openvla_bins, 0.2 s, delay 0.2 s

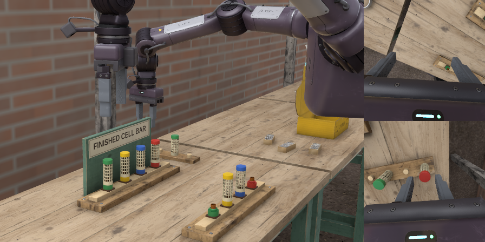R -120 6 1830, -2 97 24, -83 -15 54, 42. L -135 -34 1082, -2 97 24, 13 -23 96, 110. Base. Camera 549, 2 -97 -24

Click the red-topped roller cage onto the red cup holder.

128 128 128 128 128 128 97 128 128 128 128 128 128 255 128 128 128
